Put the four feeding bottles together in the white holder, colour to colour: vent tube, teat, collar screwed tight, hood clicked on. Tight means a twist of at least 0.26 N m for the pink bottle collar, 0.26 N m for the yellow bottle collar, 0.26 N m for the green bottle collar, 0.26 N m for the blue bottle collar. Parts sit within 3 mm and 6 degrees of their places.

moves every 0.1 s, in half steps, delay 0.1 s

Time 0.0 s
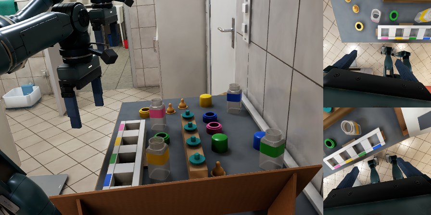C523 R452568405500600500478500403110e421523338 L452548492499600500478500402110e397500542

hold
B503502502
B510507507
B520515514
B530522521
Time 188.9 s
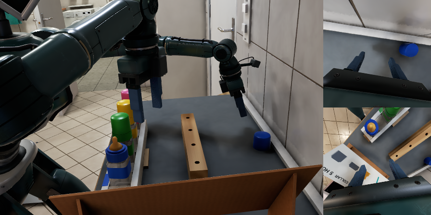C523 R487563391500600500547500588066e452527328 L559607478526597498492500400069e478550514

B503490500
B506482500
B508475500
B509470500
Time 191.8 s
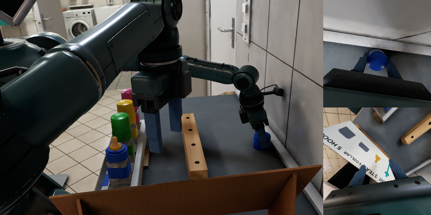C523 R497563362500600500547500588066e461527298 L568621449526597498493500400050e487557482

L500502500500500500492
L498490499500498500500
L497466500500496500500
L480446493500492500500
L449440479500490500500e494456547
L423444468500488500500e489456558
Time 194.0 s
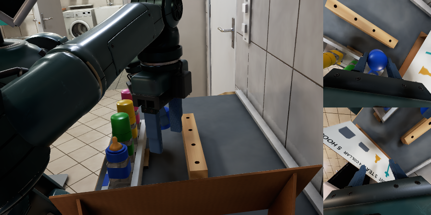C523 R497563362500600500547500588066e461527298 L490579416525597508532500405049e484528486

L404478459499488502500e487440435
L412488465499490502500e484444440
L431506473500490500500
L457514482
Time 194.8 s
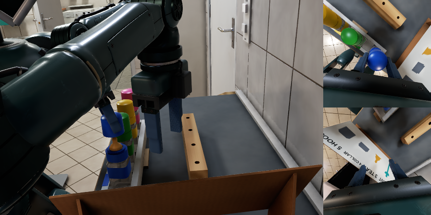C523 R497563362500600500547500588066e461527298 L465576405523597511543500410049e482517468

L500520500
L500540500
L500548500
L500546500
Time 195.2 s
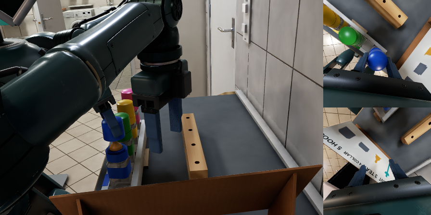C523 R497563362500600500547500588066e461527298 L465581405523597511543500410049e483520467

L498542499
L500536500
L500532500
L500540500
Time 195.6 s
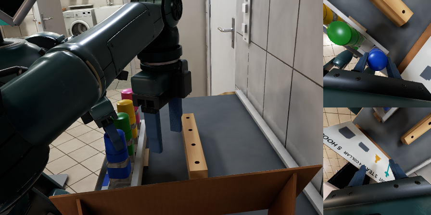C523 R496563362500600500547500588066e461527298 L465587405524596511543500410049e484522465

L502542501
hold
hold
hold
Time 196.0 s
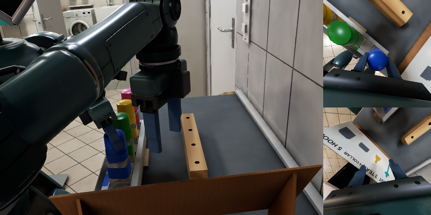C523 R496563362500600500547500588066e461527298 L465588405525596512543500410049e484522465

L500520500
L498502499
L498492499
L498486499
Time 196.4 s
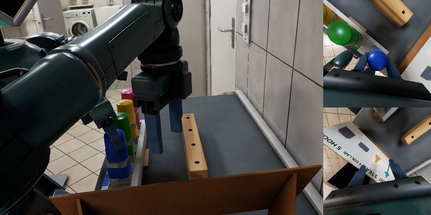C523 R497563361500600500547500588066e461527298 L465587405524596512543500410049e484522465

hold
L498494499
hold
hold
L498506499499488502500
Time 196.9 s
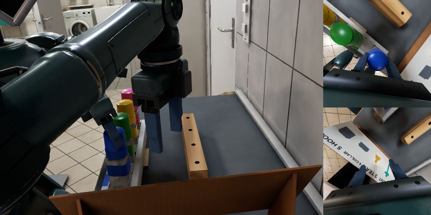C523 R497563362500600500547500588066e461527298 L465586405524596512543500410049e484521466

L498512499499478502500
L498512499499482502500
L499506502499494502517
hold
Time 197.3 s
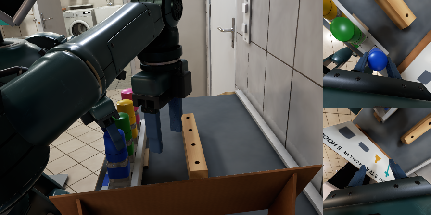C523 R497563362500600500547500588066e461527298 L465587405522596514553500415049e484522464

hold
hold
hold
hold
L500478500
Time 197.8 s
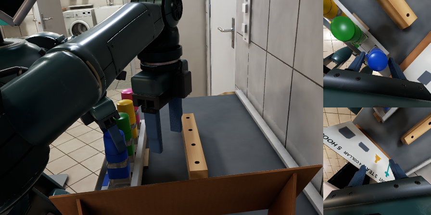C523 R497563362500600500547500588066e461527298 L465587405522597513552500415066e484522465

L500452500
L500426500
L501414508500500500524e475446522
L504422537e473444549
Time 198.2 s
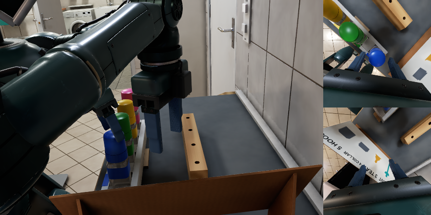C523 R497563362500600500547500588066e461527298 L465576405522597513552500415066e481515468

L504438567e465446581
L506454585e468464597
L507462591
L508470593
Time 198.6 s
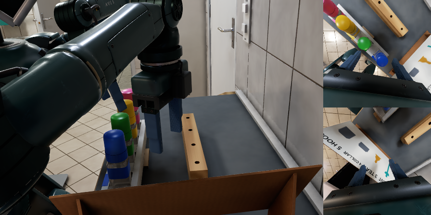C523 R497563362500600500547500588066e461527298 L465564417522597513552500415090e475507481

L508478593
L507490581e462508586
L505502559e461498566
L503506531e476496534
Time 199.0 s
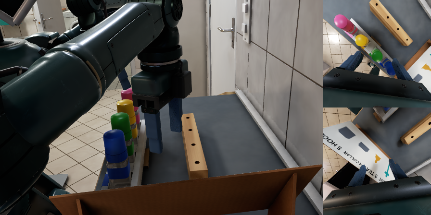C523 R497563362500600500547500588066e461527298 L467559436522597513552499415090e468509502

hold
hold
hold
hold
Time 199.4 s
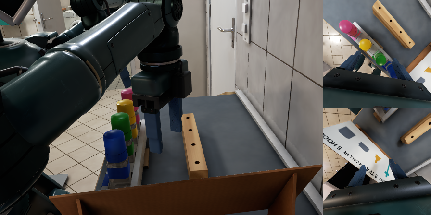C523 R497563361500600500547500588066e461527298 L467560440522597513552500415090e465509507

hold
L500500500
hold
hold
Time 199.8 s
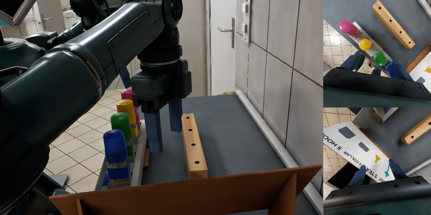C523 R497563362500600500547500588066e461527298 L467560440522597513553500415090e465509507

hold
hold
hold
hold
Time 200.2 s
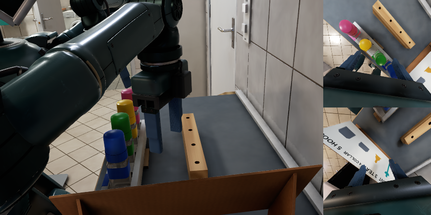C523 R497563362500600500547500588066e461527298 L467560440522597513553500415090e465509507

done
